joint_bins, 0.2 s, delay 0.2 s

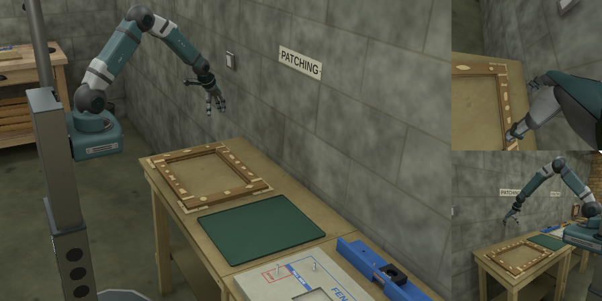R joints -14 36 100 16 -27, 620 140 283, -3 -29 -96, 80 57 -20, 96, tips 15 -12 123, 21 106 124, 4 106 125. Torso joints 862. Base. Camera -216 -1594 1073, 41 79 -46, 89 -45 0

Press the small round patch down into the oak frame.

138 119 144 127 113 255 128 128 128 128 128 128 128 128 128 128 128 128 128
